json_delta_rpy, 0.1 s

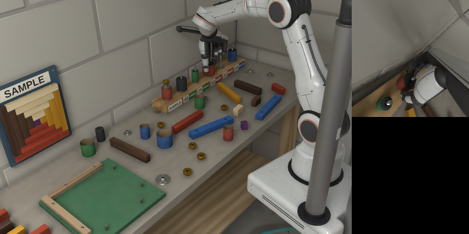R 730 -99 82, 1 0 -100, 61 -79 1, 60, tips 21 26 177, 34 107 178, 9 108 178, -14 57 92, -31 57 81. Base. Camera -517 894 832, 71 -46 -54, -57 -82 -5

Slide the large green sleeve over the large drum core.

{"arm": {"position": {"x": 0.1, "y": -0.2, "z": 2.5}}}
